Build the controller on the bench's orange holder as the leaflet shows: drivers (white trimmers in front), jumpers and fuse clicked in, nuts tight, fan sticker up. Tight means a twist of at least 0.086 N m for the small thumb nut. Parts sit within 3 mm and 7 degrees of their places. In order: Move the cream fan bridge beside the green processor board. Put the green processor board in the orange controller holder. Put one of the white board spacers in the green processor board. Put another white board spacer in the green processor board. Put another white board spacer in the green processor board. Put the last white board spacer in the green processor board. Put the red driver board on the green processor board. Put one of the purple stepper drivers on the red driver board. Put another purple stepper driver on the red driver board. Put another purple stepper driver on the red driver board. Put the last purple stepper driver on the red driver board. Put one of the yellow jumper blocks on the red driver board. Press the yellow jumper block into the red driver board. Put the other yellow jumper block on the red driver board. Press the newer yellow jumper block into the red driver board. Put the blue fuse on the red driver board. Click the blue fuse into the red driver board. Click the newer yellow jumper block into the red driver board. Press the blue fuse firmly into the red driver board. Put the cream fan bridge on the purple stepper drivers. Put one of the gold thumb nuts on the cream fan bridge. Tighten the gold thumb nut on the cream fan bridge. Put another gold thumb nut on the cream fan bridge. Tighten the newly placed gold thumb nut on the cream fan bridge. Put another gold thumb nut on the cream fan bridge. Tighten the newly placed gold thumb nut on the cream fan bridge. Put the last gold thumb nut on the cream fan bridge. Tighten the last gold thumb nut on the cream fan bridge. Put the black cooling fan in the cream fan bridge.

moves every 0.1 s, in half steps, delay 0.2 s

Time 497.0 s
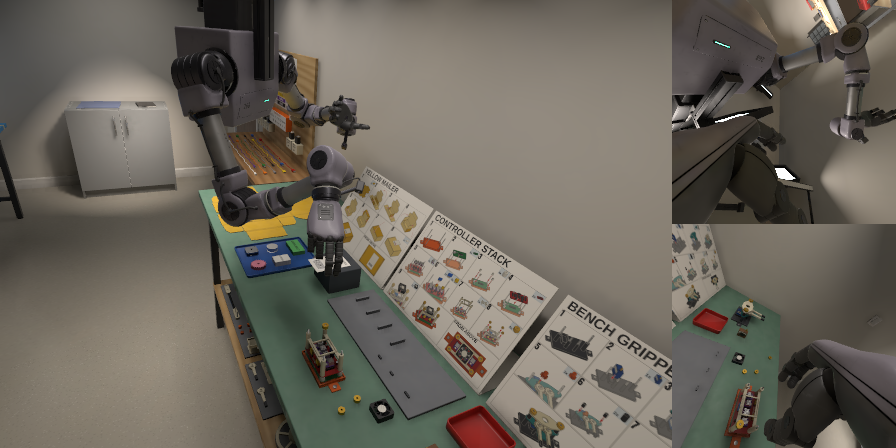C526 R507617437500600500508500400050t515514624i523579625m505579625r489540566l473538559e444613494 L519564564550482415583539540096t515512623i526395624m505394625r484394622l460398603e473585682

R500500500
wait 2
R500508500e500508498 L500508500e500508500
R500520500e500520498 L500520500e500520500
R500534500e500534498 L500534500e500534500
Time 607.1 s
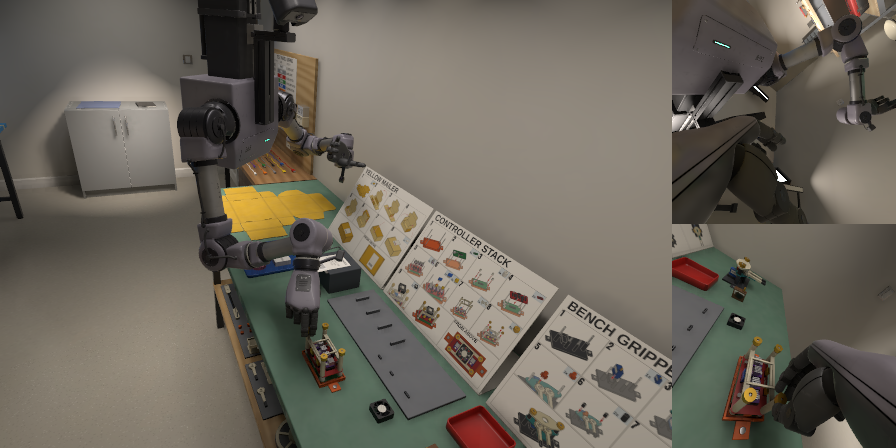C526 R497661432500600500507500400011t514534623i522561624m505559625r489540559l473539553e430647489 L519596564550482415583539540096t515512623i526395624m505394625r484394622l460398603e473618682

R498498500500386500500t500501500i500498500
R498498500500386498500i500498500
R498498500502386498500t500502500
R498498502504388500500
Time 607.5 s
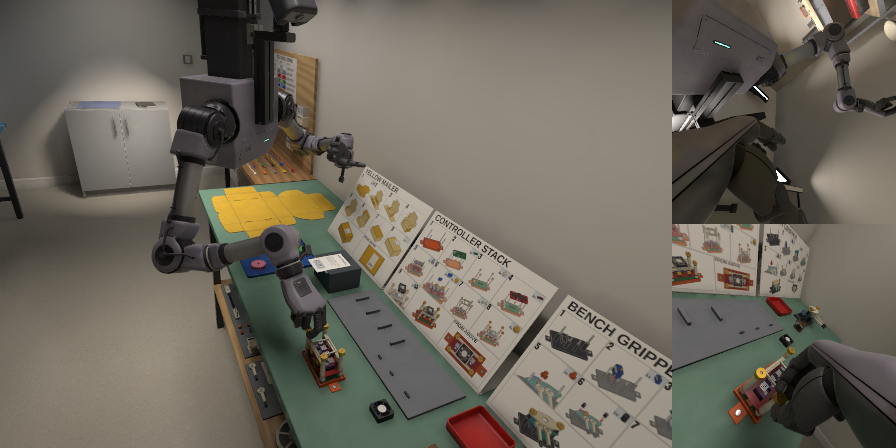C526 R497661432499600499577500436012t515533624i522560624m505559625r489540559l473539553e406641471 L519596564550482415583539540096t515512623i526395624m505394625r484394622l460398603e473617682

R500498500504390500500i500499500
R500500498504394500500
R500498498502396498500i500498499
R500498498502392498500
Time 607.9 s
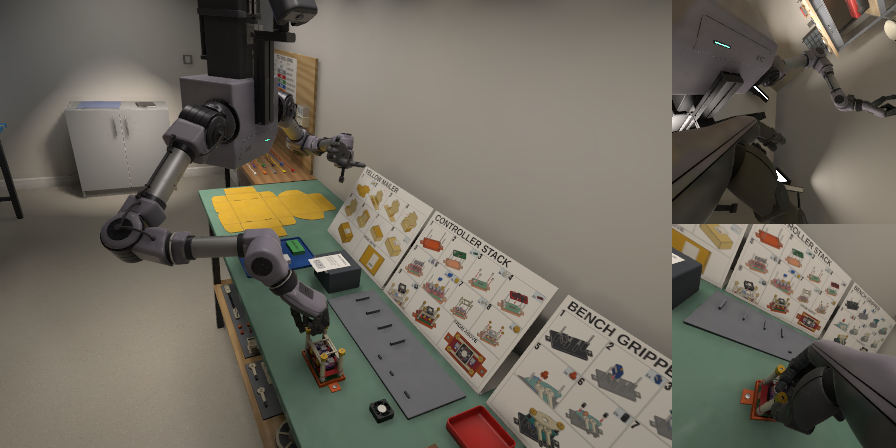C526 R496661432499600499599501514011t515534624i522561625m505559625r489540559l473539553e392615445 L519596564550482415583539540096t515512623i526395624m505394625r484394622l460398603e473617682

R500498500502388500500i500501500r500500507l500499506
R500498500502388502500t501507498i500497500m500497499r500500506l500499505
R500498500502402502500t502513496i500494499m500494498r500501502l500500501
R500498502502440502500t502515495i499493498m500492497r500500497
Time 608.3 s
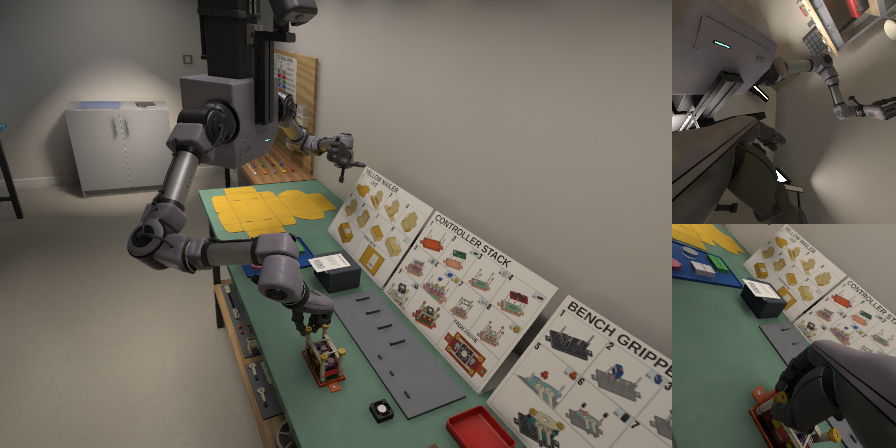C526 R496661431501600499559500581011t515534624i522561624m505559625r489540562l473538556e408617443 L519596564550482415583539540096t515512623i526395624m505394625r484394622l460398603e473618682

Rr500500497
R498498502t500515495i500494498r500500497l500500498
Rr500500497l500500498
R500498502500514502500t501515495r500501497
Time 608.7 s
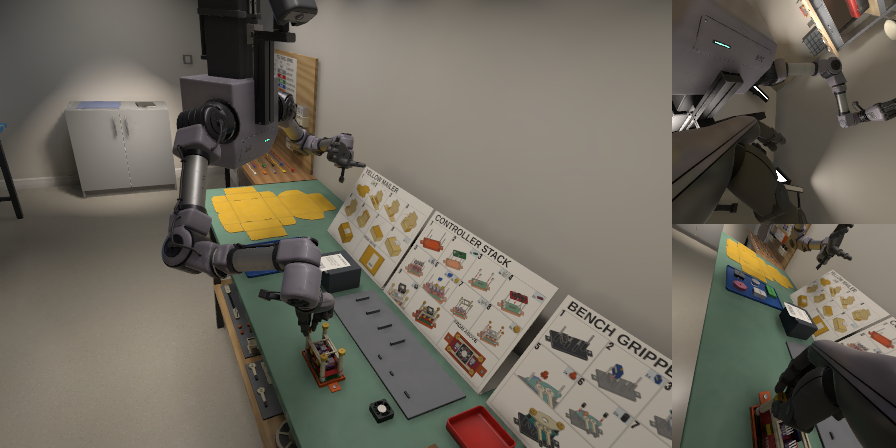C526 R496661431501600500526500597007t516536624i522559624m505557625r489540561l473539556e424622447 L519596564550482415583539540096t515512623i526395624m505394625r484394622l460398603e473618682

R500500502500556502500r500501497l500501498
R498500502500596500500
R498498502500610500500
R500500502500612498500r500501499l500501498
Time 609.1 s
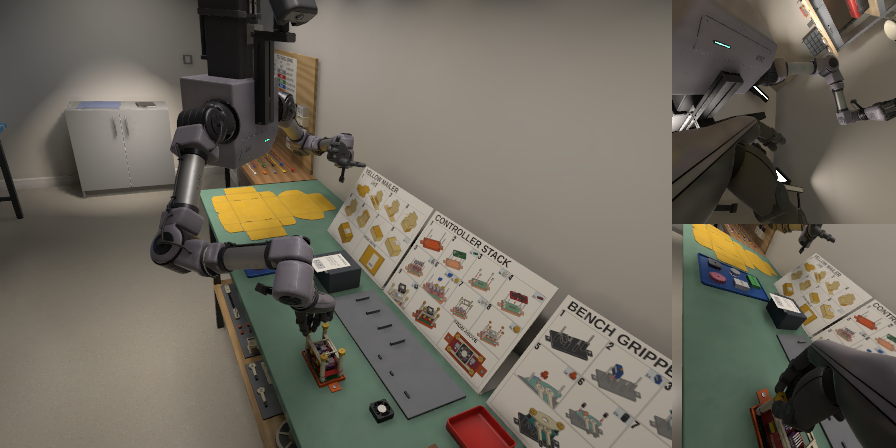C526 R496661431500600499551501586007t515536624i522559624m505557625r488541557l473539553e418621446 L519596564550482415583539540096t515512623i526395624m505394625r484394622l460398603e473617682

R502500502502610498500
R502498504501606496500
R504500503500608498500
R504500501500610498500
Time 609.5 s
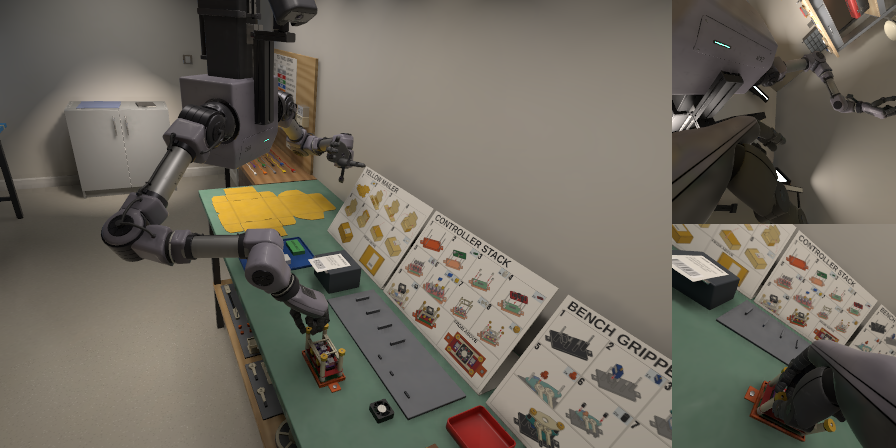C526 R496661432499600500598501522007t515537623i522560625m505558625r488542556l472540551e395611442 L519596564550482415583539540096t515512623i526395624m505394625r484394622l460398603e473617682

R504498500498616498500
R504498498498618498500
R504498498498616500500
R504498498498614502500t502511496i500495498m500495498r500501500
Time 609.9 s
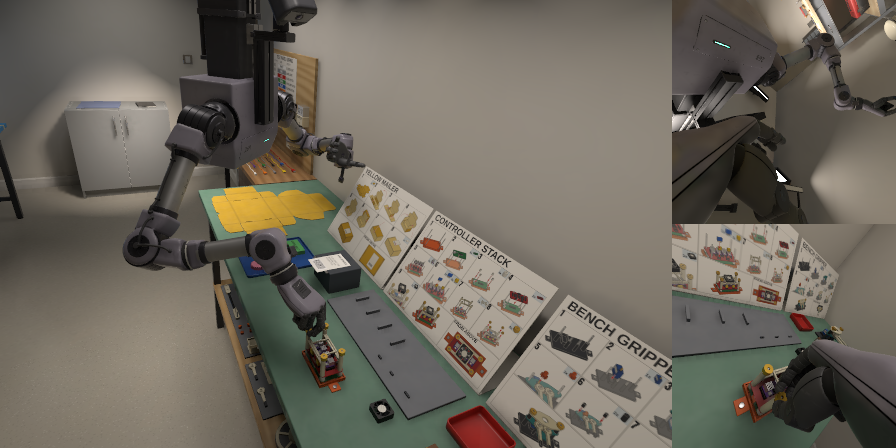C526 R496661432500600500582500443007t514537624i522559625m505557625r488542556l472540551e396630459 L519596564550482415583539540096t515512623i526395624m505394625r484394622l460398603e473618682

R504498498498614502500t500504499i500498500m500499500r500501500
R504498498498608502500t500501500i500501500m500501500r500499500
R502498498498564502500t500500499m500501500r500499500
R500498500498514502500t501500500i500502500m500501500
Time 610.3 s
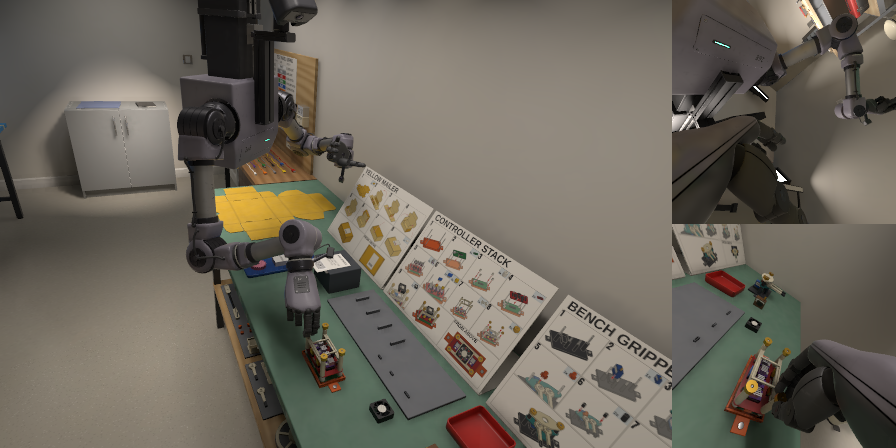C526 R497661432501600500514500401008t514535624i522559625m505558625r488543556l472540551e422647486 L519596564550482415583539540096t515512623i526395624m505394625r484394622l460398603e472618682

R498500500500458502500i500502500m500501499
R498502500500416502500t501500500i500502500m500502500
R498500498498396502500
R498498498498388500500t500500499i500499500
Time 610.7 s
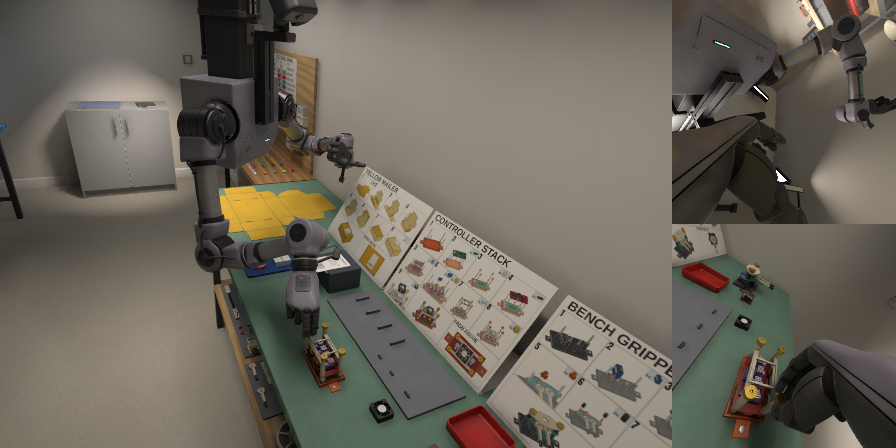C526 R497661432501600500517500401012t514534624i522561625m505560625r488542556l472540551e427647488 L519596564550482415583539540096t515512623i526395624m505394625r484394622l460398603e473618682

R498498500500384500500
R498500500502384500500
R498500500504386500500
R498498500504388500500
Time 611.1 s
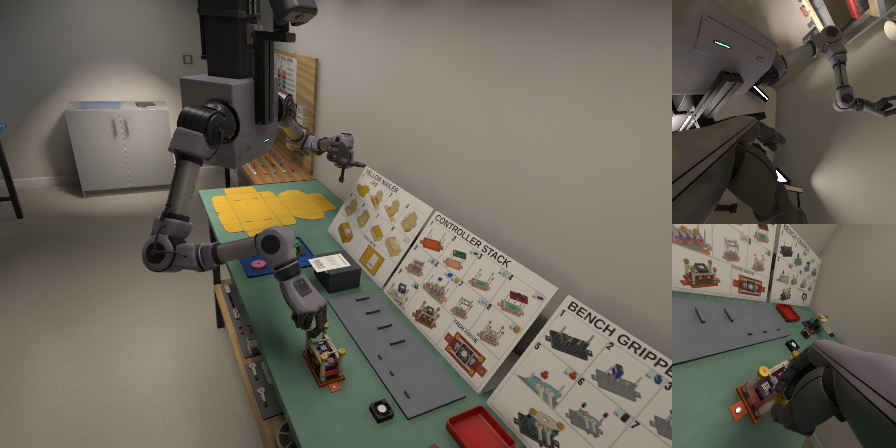C526 R496661432499600498585500447013t515533624i522561625m505561625r488542556l472540551e402638467 L519596564550482415583539540096t515512623i526395624m505394625r484394622l460398603e473617682

R498498498502390500500
R500498496502396498500
R500498498504396500500
R500498498502390500500t500498501i500502501r500498507l501498506
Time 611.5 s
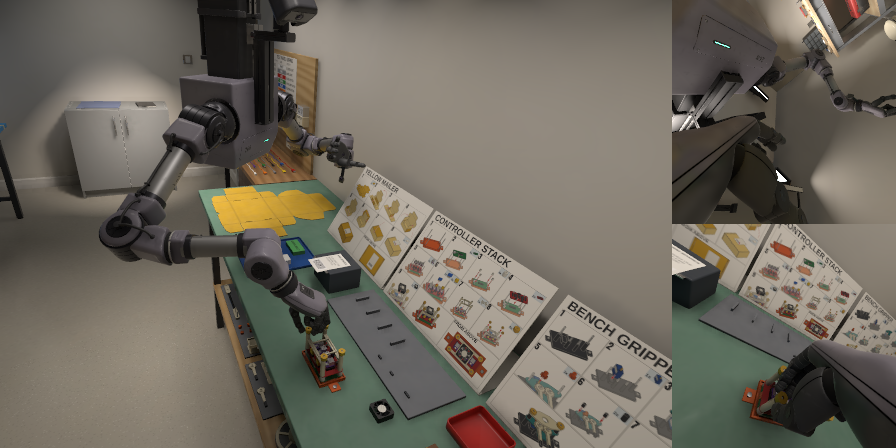C526 R496661432499600498597501525013t515533623i522561625m505561625r488542556l472540551e393613443 L519596564550482415583539540096t515512623i526395624m505394625r484394622l460398603e473617682

R502498500502386500500t500501501m500496500r500498510l501497509
R502498500502388502500t500502501
R502498502502424502500t500504500m500501500
R498498502500474502500t500505500m500502500
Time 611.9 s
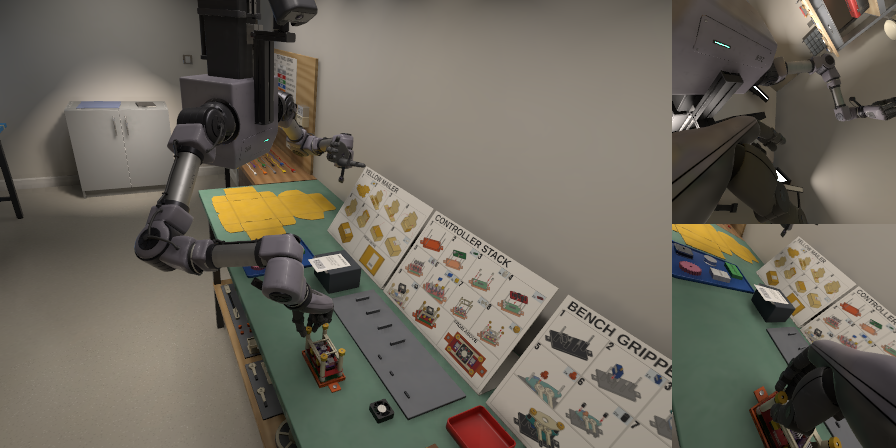C526 R496661431501600499549500587013t515533624i522563626m505560625r489540564l473538558e411618444 L519596564550482415583539540096t515512623i526395624m505394625r484394622l460398603e473618682

R494500501500532504500t501506498i500496499m500497499l500500499
R498502500500578502500t502512496i499493498m500493498r500500497l500500498
R498502502500602500500t503517493i499491497m500490496l500500497
R498500502500610500500r500500497
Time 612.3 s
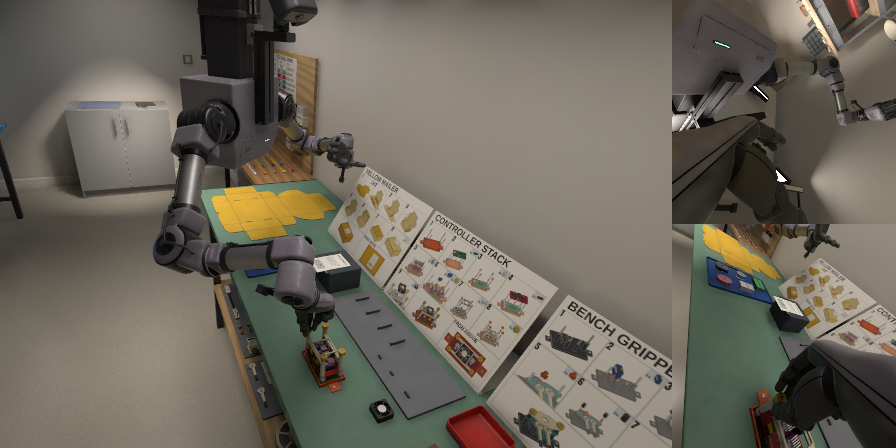C526 R496661431500600499546500589010t514535624i522561625m505559625r489540566l473537559e420621446 L519596564550482415583539540096t515512623i526395624m505394625r484394622l460398603e473618682

R500500504502612498500t502515495i499492498r500500497l500500497
R502500504501606496500t502514495r500500497
R502500504500606498500m500493497l500500498
R502500504500610498500r500501497l500501498
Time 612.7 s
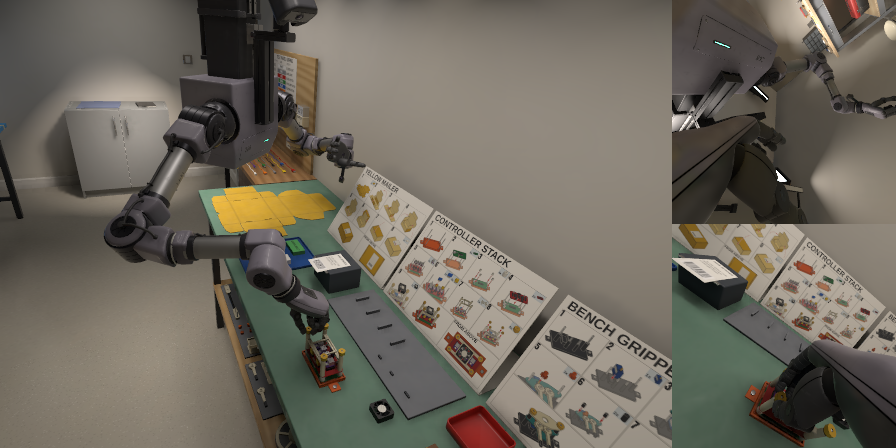C526 R496661431499600499596501529007t514537624i522560625m505557625r489540562l473537556e397612442 L519596564550482415583539540096t515512623i526395624m505394625r484394622l460398603e473617682

R504500501500614496500
R504500500498616498500r500501497l500501498
R504498500498618500500
R504498498500616500500i500494498m500494498r500501498l500501498
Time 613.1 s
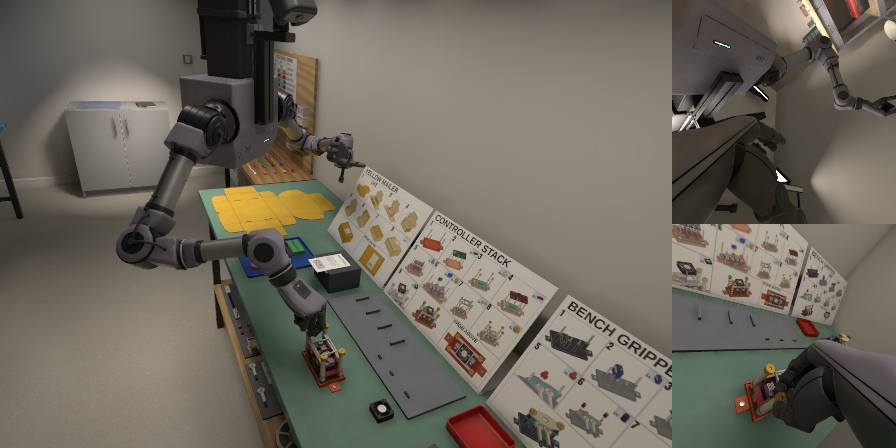C526 R496661432501600500587500451007t514536624i522559625m505556624r488541558l473538553e394627456 L519596564550482415583539540096t515512623i526395624m505394625r484394622l460398603e473618682

R504500498500614502500t501507498i500497499m500497499r500501500l500500499
R504500498498614502500t500501500i500501500m500501500r500500501l500500501
R504498500498584502500t501500500
R502498500498536502500t501500499i500502500r500499501
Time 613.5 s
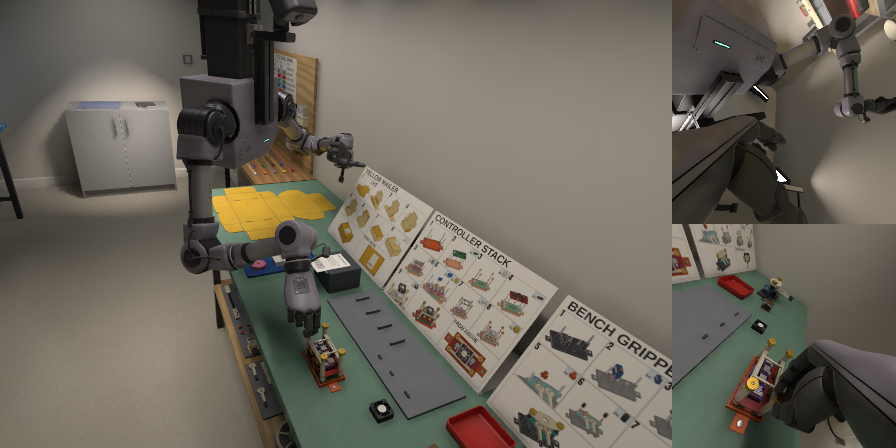C526 R497661432501600501521501402008t514535624i521559625m505556625r488542557l473539552e419647484 L519596564550482415583539540096t515512623i526395624m505394625r484394622l460398603e472618682

R500500500498478502500i500502500m500500499
R500502500500430502500t500500499i500502500m500501499
R498500500500402500500t500499500i500502500m500502500
R498498498500390500500m500502500
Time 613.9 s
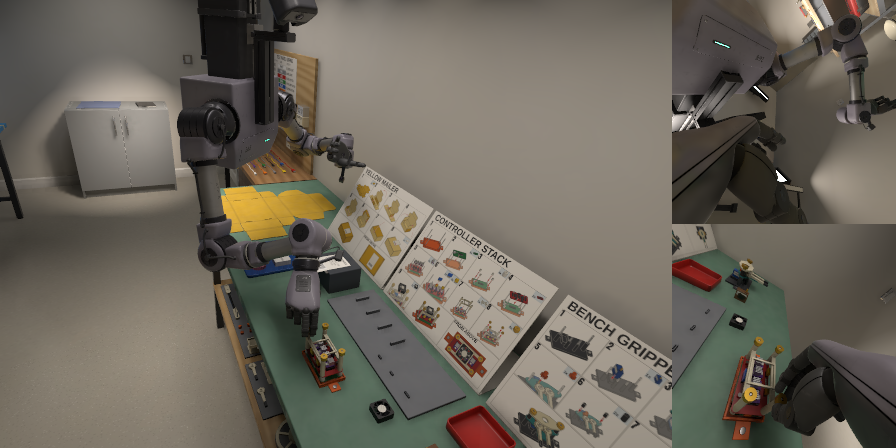C526 R497661432500600500511500401011t514533624i522561625m505559625r488541558l473539553e429647489 L519596564550482415583539540096t515512623i526395624m505394625r484394622l460398603e473618682

R498498500500388500500t500499500
R498498500500386500500
R498500502502386498500
R498500502504386500500m500501500r500499504l500499503
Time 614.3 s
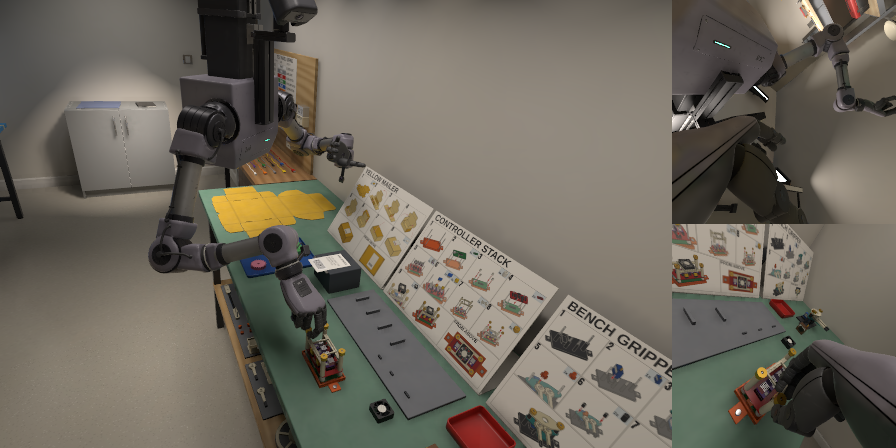C526 R497661432499600499579500439015t514532624i522562625m505560624r488541558l473539553e405640470 L519596564550482415583539540096t515512623i526395624m505394625r484394622l460398603e473617682

R498498498504390500500t501500501m500502501r500499506l500499504
R500496496504396498500l500499504
R500498496502396500500
R500498498502390500500i500501500r500500502l500500502
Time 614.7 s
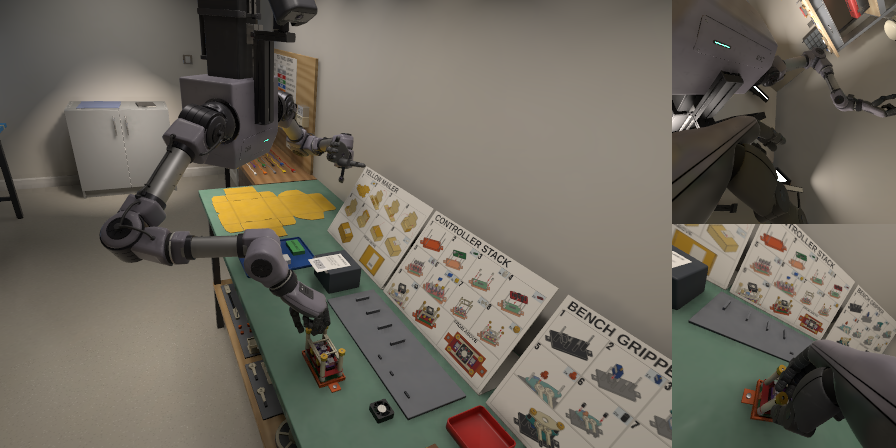C526 R496661432499600499599501517016t514531624i522562625m505562625r489540562l473538556e393614445 L519596564550482415583539540096t515512623i526395624m505394625r484394622l460398603e473617682

R502498500502386500500t500503500i500498500m500497500r500500502l500500502
R502498500502384500500t500506500i500496500m500495500r500500502
R502498502502406502500m500495500
R500498502502450504500t500505500i500496500m500500499
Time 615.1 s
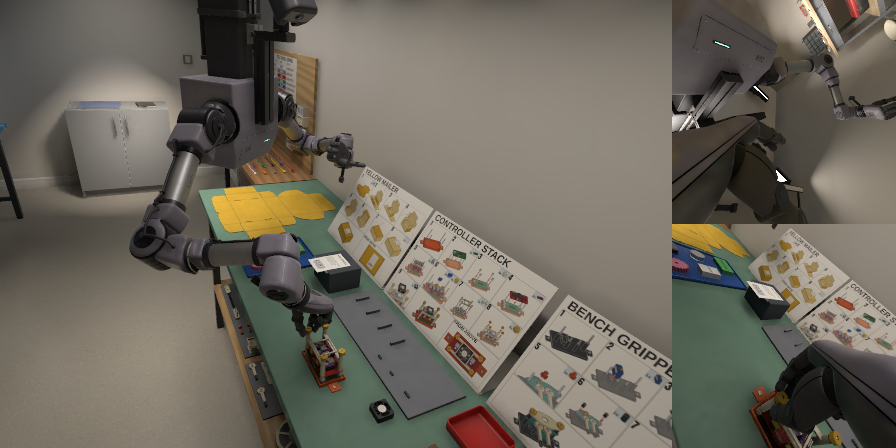C526 R496661431501600499555500583014t515533625i522562625m505561625r489540565l473537559e409617443 L519596564550482415583539540096t515512623i526395624m505394625r484394622l460398603e473618682

Rt500503499i500499500m500499499
R498500500500498502500t500510497i500498499m500497499r500500499l500500499
Rt501515495i500495498m500492498r500500497l500500498
Rt502519493i499492497m500490496l500500497
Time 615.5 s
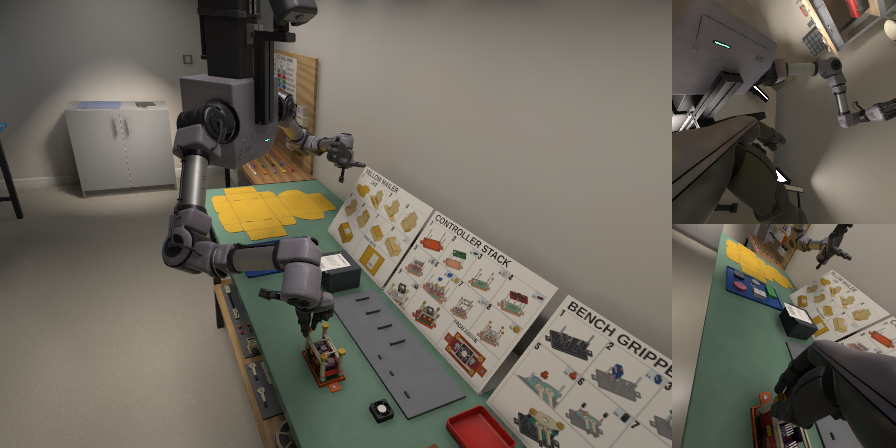C526 R496661431501600500526500597010t515534625i522559625m505560625r489540566l473537559e424622447 L519596564550482415583539540096t515512623i526395624m505394625r484394622l460398603e473618682

R500500502498522500500r500500497
R500500500498566500500r500500497l500500498
R500500500500600500500l500500498
R500500502502610500500r500500497l500500498
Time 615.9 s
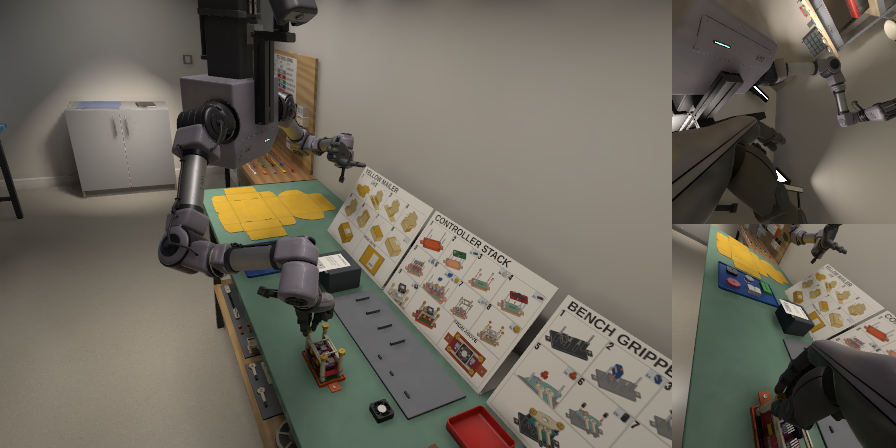C526 R496661431500600499538501592007t516536625i521558625m505557625r489540562l473537556e422622446 L519596564550482415583539540096t515512623i526395624m505394625r484394622l460398603e473618682

R500500502502610498500
R500500502500608498500r500501497l500501498
R502500502500604498500
R504500501500608496500
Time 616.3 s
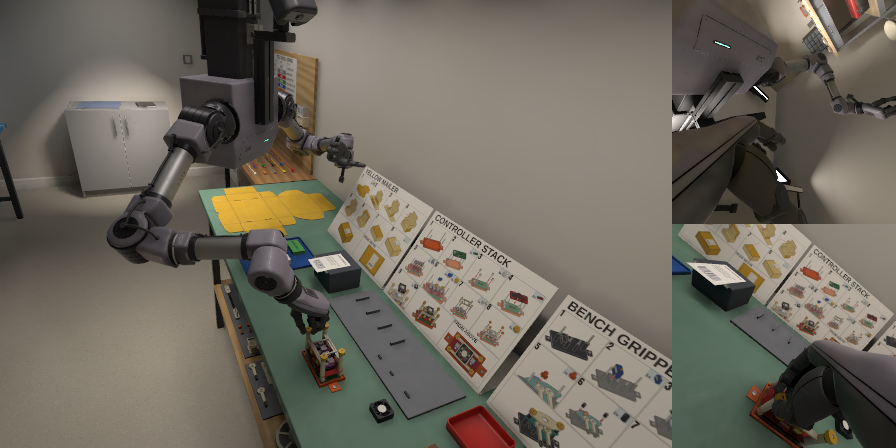C526 R496661432499600500593501537006t515537624i521559625m505558625r489540559l473537554e398612442 L519596564550482415583539540096t515512623i526395624m505394625r484394622l460398603e473617682

R504500501498610496500i499492497r500501499l500501498
R504500500498614498500
R504500498500618500500
R503498496500616500500r500501499l500501499
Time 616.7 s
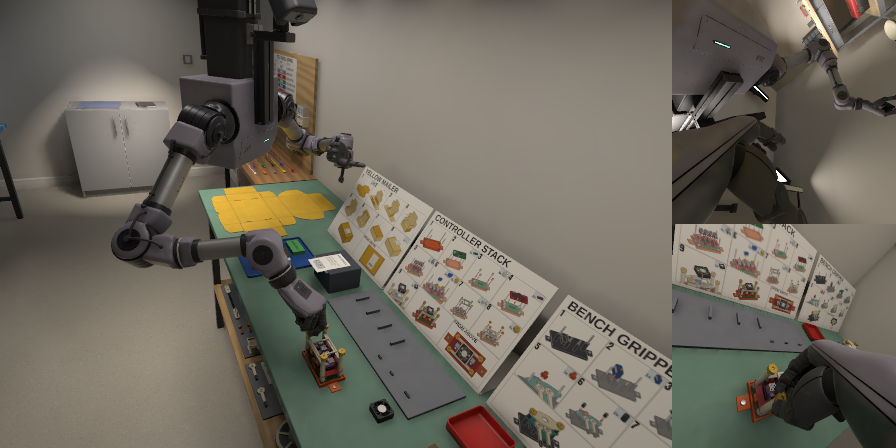C526 R496661432500600500591500459006t515536624i521558625m505557625r488541557l473539552e393624453 L519596564550482415583539540096t515512623i526395624m505394625r484394622l460398603e473618682

R502498498498616502500t502512496i500496499m500495498
R502500498499614504500t500503499i500499500m500499500r500499500
R502500498499600504500t499500500i500501500m500501500r500499501l500499501
R502498500498556502500t500500499m500501500
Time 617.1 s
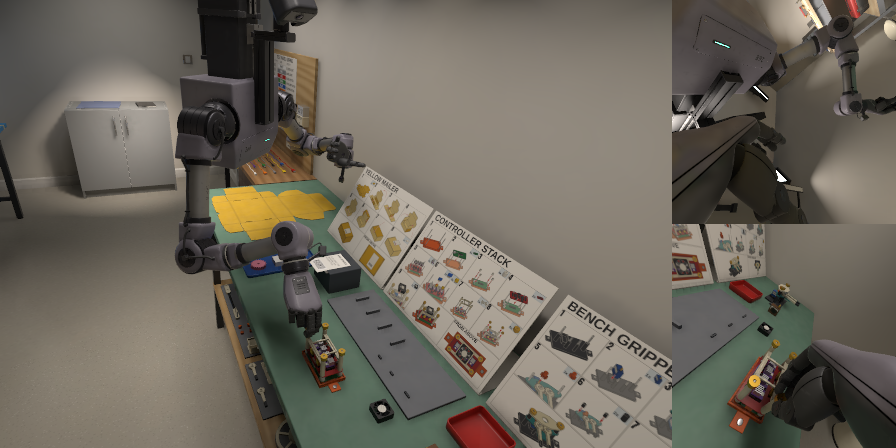C526 R497661432502600501530500404007t515536624i521558625m505557625r488542556l472540551e416646482 L519596564550482415583539540096t515512623i526395624m505394625r484394622l460398603e472618682

R500500500498500502500t501500500i500502500m500501500
R498500500500448502500i500502500m500501500
R498500500500412502500t501498500i500503500m500504500
R498500498498394500500
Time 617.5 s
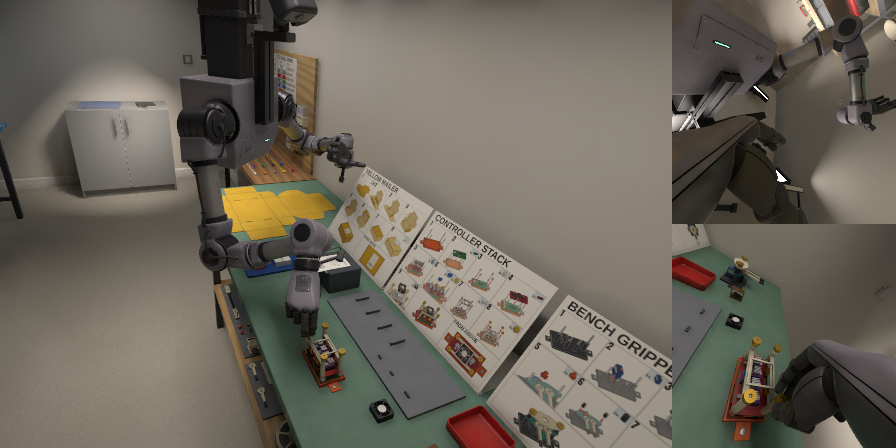C526 R497661432501600500505500400011t514533625i522560625m505559625r488541557l473539552e430647489 L519596564550482415583539540096t515512623i526395624m505394625r484394622l460398603e473618682

R498500498498388500500i500501500
R498498500500384500500i500499500
R498498502502386500500m500499500
R498500502504388500500m500499500r500500501
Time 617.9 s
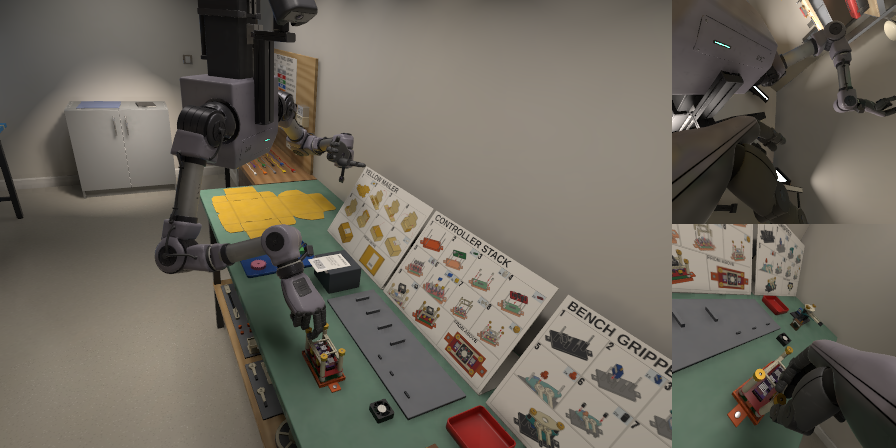C526 R497661431500600498574499433016t515531625i522562625m505563625r488541557l473539552e407642473 L519596564550482415583539540096t515512623i526395624m505394625r484394622l460398603e473617682

R498500500504390500500t500499500r500499502l500499502
R498498498502392500500i500501501m500501500r500499505l500499505
R500498496502396500500m500501500r500499506
R500498498502394500500i500501500l500500504
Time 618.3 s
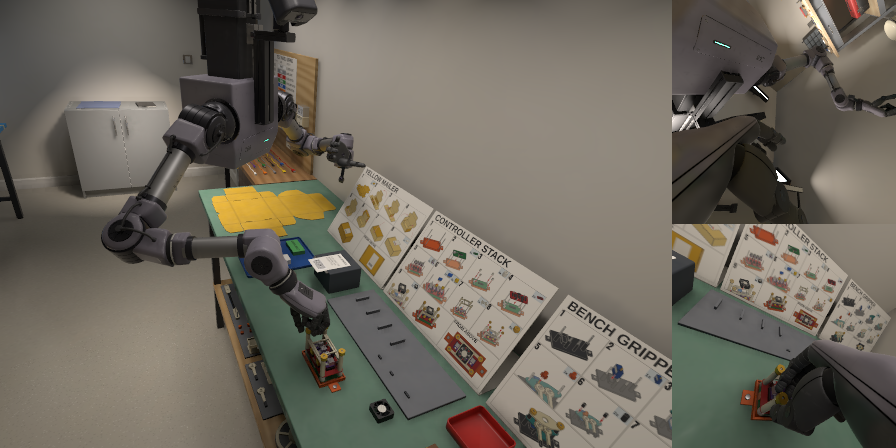C526 R496661432499600499599501510015t515531624i522561625m505562625r488541559l473538553e392616446 L519596564550482415583539540096t515512623i526395624m505394625r484394622l460398603e473617682

R500498500504386500500t500502500i500498500m500498500r500500504l500500504
R500498500502386500500t500506500i500499500m500495500
R502498500502394500500i500501500m500495500r500500502
R502498502502434502500t500505500i500501500m500499500
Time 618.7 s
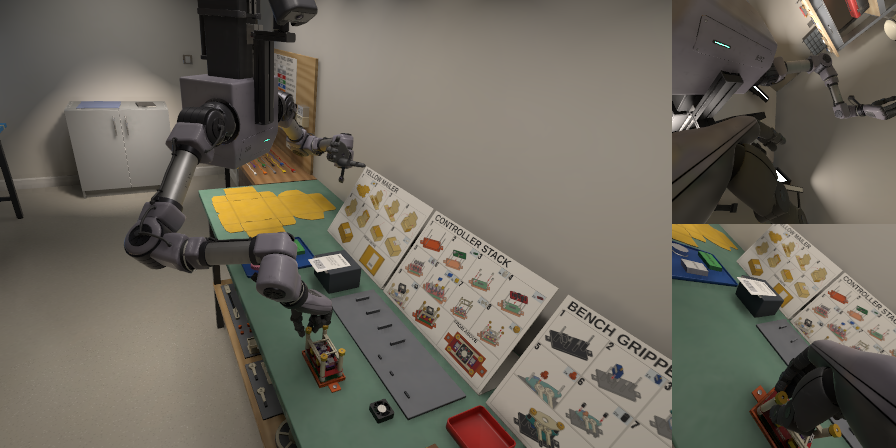C526 R496661431500600499562500578015t515531624i522561625m505562625r489540565l473538559e406616443 L519596564550482415583539540096t515512623i526395624m505394625r484394622l460398603e473618682

R500498502500488504500t500503499i500498500m500498499
R496500500500544502500t501510497i499494499m500496498r500500498l500500498
R498502500500584502500t502516494i499491497m500493497r500500497
R498502502500604500500t502517494i499491497m500493497l500500497
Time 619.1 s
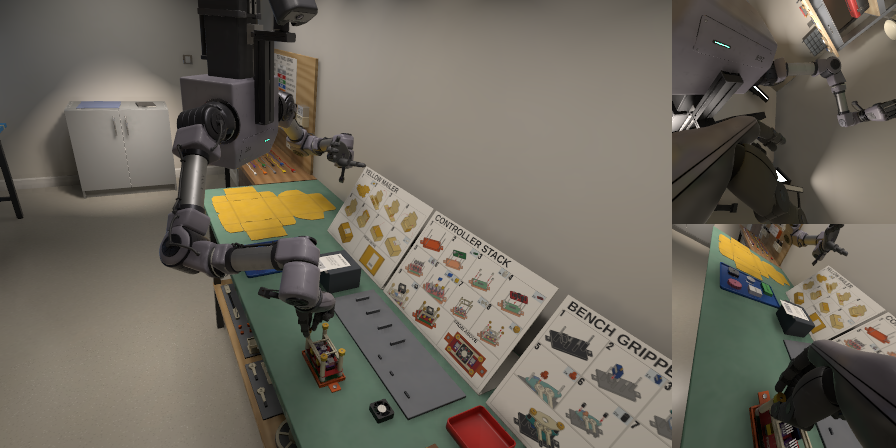C526 R496661431501600500534500594011t515534625i522561625m505559625r489540566l473538560e423622447 L519596564550482415583539540096t515512623i526395624m505394625r484394622l460398603e473618682

R498500502500610498500t503517494i499491497m500492496r500500497
R500500502502608498500r500500497l500500498
R502500504502606498500t503515495l500500498
R502500504500608498500m500493497r500500497l500500498
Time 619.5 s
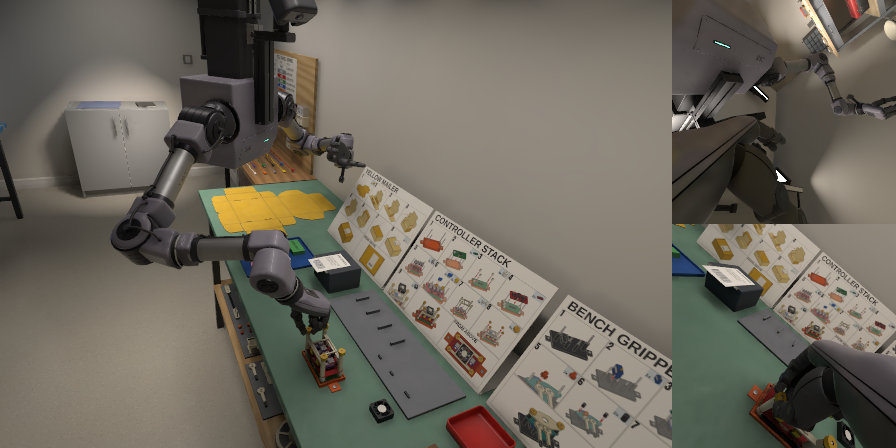C526 R496661431499600499590501544007t514537624i522559625m505557625r489540562l473538557e400613442 L519596564550482415583539540096t515512623i526395624m505394625r484394622l460398603e473617682

R502500502500608498500
R504500501498612498500t503516494r500501497l500501498
R504498500498616498500
R504498498498616498500
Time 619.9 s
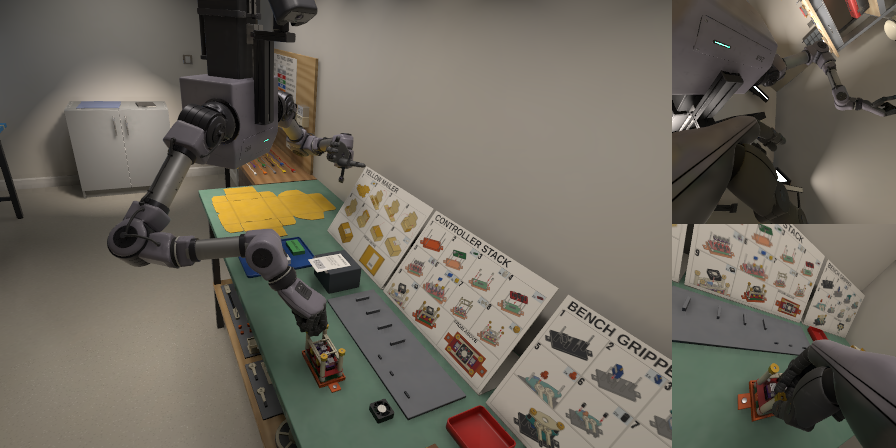C526 R496661432500600501594500467007t514536624i521559625m505557624r489540559l473538555e392621451 L519596564550482415583539540096t515512623i526395624m505394625r484394622l460398603e473618682

R504500498498614500500t503514495i499493498m500494498r500501499l500500498
R502500498500616502500t501507498i500498499m500498499l500500499
R502498498500610502500t500501500i500501500m500501500r500500501l500500501
R502498500499576504500t500500499m500501500r500499501
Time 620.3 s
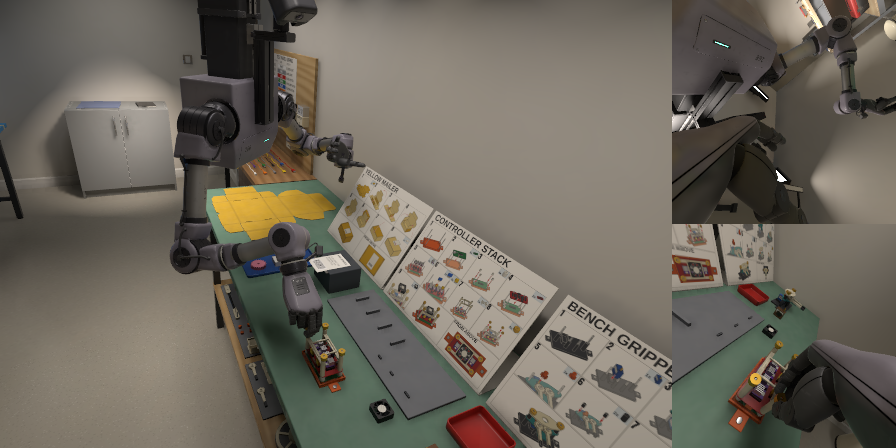C526 R497661432502600500537500407007t514535624i521558625m505556625r488542557l473539552e414645480 L519596564550482415583539540096t515512623i526395624m505394625r484394622l460398603e472618682

R502498500499524504500t500500499i500501500m500502500
R500500500498468502500i500501500
R498502500500422500500t500499500i500503500m500502500
R498500500500398500500t501498500m500503500
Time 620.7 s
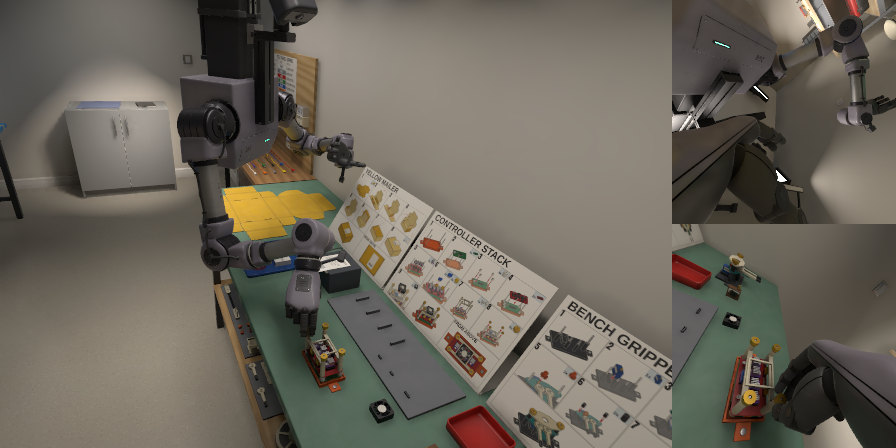C526 R497661432501600500499500400011t513533624i522559625m505558625r488541558l473539554e431647490 L519596564550482415583539540096t515512623i526395624m505394625r484394622l460398603e473618682

R498498498498390500500
R498498500500386500500
R498500502502386500500
R498500500502386500500r500499503l500499502
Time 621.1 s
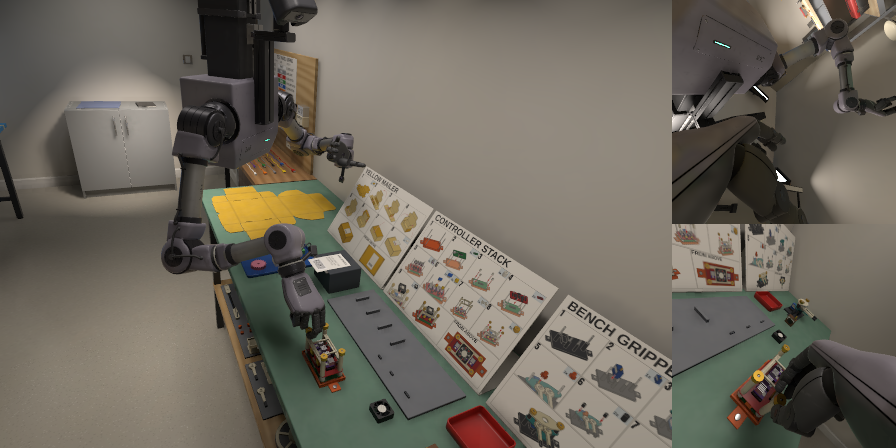C526 R497661432500600499568499427016t514531624i522562625m505561625r488541558l473539554e410643476 L519596564550482415583539540096t515512623i526395624m505394625r484394622l460398603e473617682

R498498500502386500500m500501500r500499505l500499504
R498498498504394500500r500499506l500499504
R500498498504398500500i500501500r500500505l500500503
R500498498502394500500l500500502
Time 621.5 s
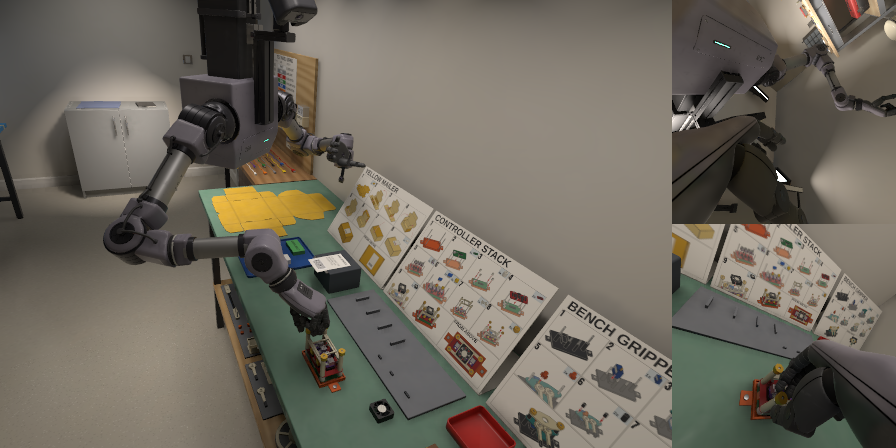C526 R496661432499600498600501502016t514531624i522562625m505562625r489540562l473538557e392618448 L519596564550482415583539540096t515512623i526395624m505394625r484394622l460398603e473617682

R502498498502388500500t501499500r500500502
R502498498502388500500t501502500i500497500m500497500r500500501
R502498500502388500500t500503500i500496500m500496500
R500498502502414502500
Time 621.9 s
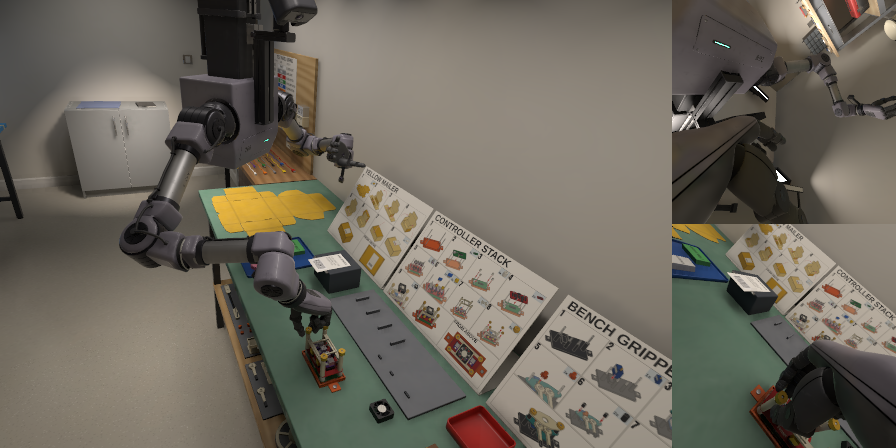C526 R496661431500600498568501573017t515531624i522563625m505562625r489540566l473538559e404615442 L519596564550482415583539540096t515512623i526395624m505394625r484394622l460398603e473618682

R500498502502458504500t500503500i500496500m500501500
Rt500498500i500495500
Rt501500500i500499500m500501500
Rt501506498i500498498m500496499r500500499
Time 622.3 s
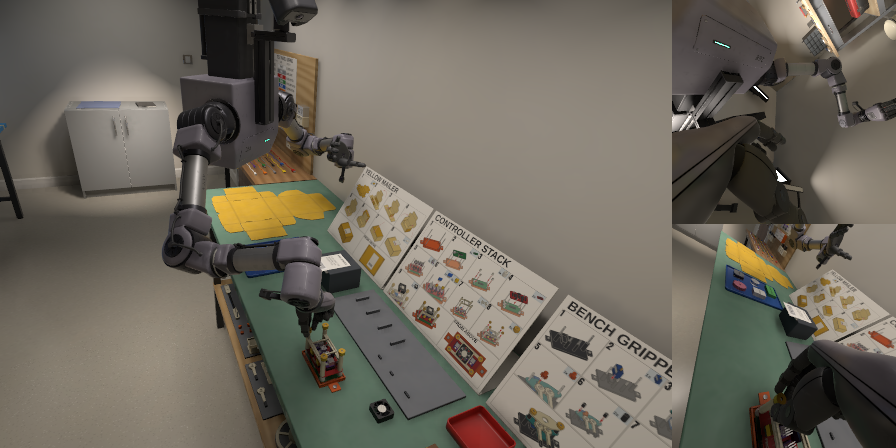C526 R496661432501600500526500597012t515533624i522559625m505560625r489540566l473538559e424622447 L519596564550482415583539540096t515512623i526395624m505394625r484394622l460398603e473618682

R500500498500530500500t501508498i500498498r500500497l500500497
R500500498498576500500
R498500500500604500500i500496499m500498499r500500497
R498500502500612498500t501507498i500495498m500496498r500500497l500500498
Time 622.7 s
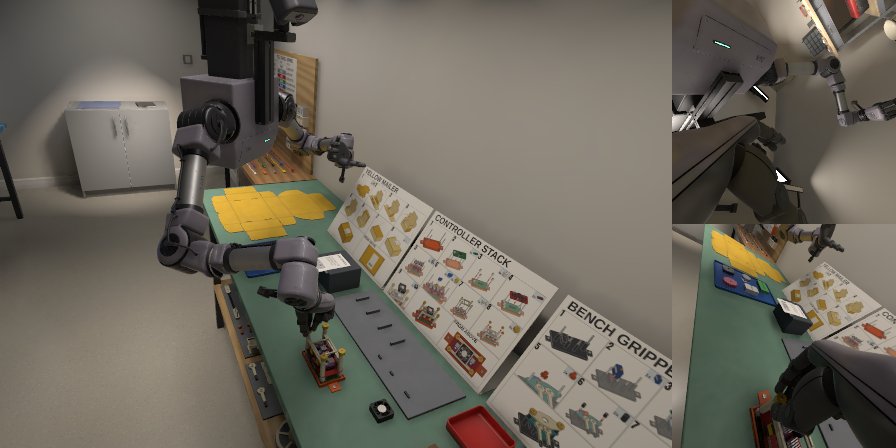C526 R496661431500600500541500591010t515534624i522559625m505558624r489540564l473538558e422622446 L519596564550482415583539540096t515512623i526395624m505394625r484394622l460398603e473618682

R500500502500610498500t501508498i500494499m500494498l500500498
R502500502502606498500t501509497i499493498m500493497r500500497l500500498
R502500502501604496500t501511497i499492498m500492497r500501497l500501498
R502500502500608496500t502512496l500501498
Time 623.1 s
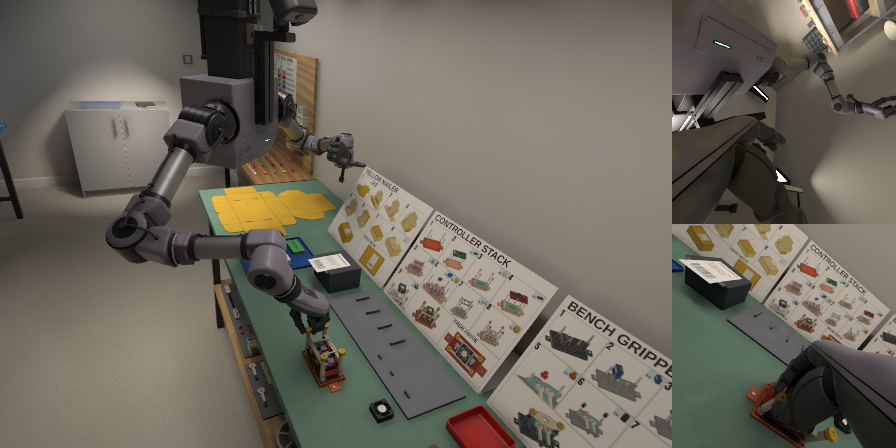C526 R496661432499600499594502533008t515536623i521559625m505559625r489540561l473538555e397612442 L519596564550482415583539540096t515512623i526395624m505394625r484394622l460398603e473617682

R502500500498614498500r500501498l500501498
R502500498498614498500r500501498l500501498
R502500498498616500500
R502500498498614502500
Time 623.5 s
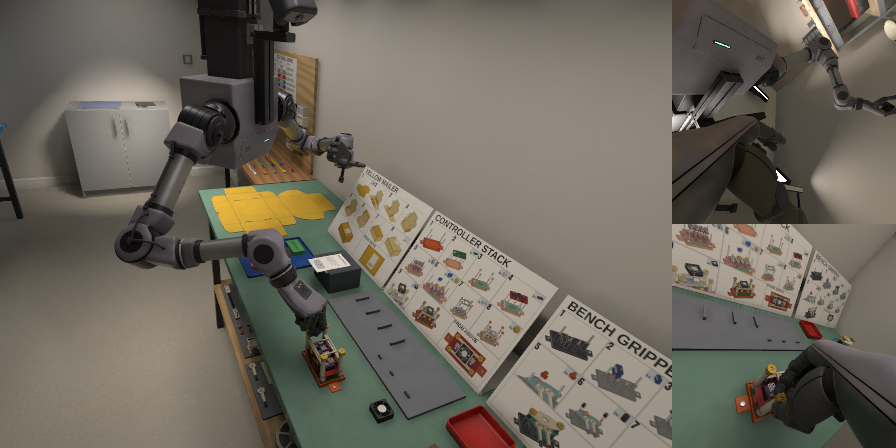C526 R496661432500600500589500454007t515535624i521558625m505557624r488541558l473539552e394626454 L519596564550482415583539540096t515512623i526395624m505394625r484394622l460398603e473618682

R502500498500616502500t500508498i500496499m500497499
R502500498500616502500t500501500i500499500m500501500r500500501
R500498500498590502500t500500499i500501500l500500501
R500498502499542504500t500500499i500502500m500501500
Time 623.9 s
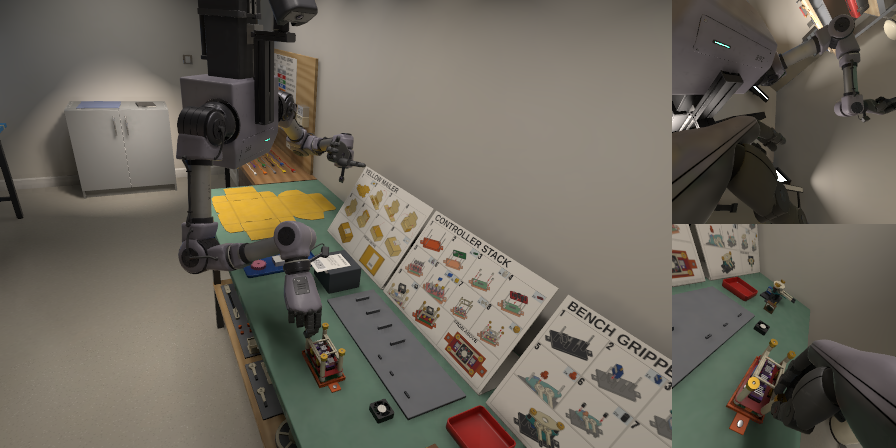C526 R497661432502600501524500403008t515534624i521557625m505557624r488542556l472540551e418646483 L519596564550482415583539540096t515512623i526395624m505394625r484394622l460398603e472618682

R500500500499490504500i500502500m500501500
R500502500500438502500t501499500
R498502500500404500500i500502500m500502499
R496500500500392500500
